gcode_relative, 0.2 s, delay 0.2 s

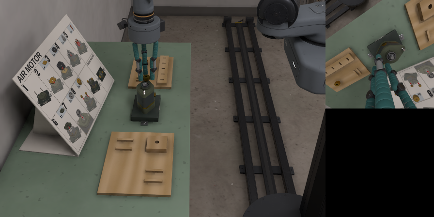R 592 -63 109, 1 0 -100, -20 98 0, 29. Base. Camera 457 1156 874, 5 -80 -60, -100 -5 -2

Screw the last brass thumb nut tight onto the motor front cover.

G91 G1 X1.3 Y-13.1 Z6.8 A0.0 B0.0 C3.5 S34.8
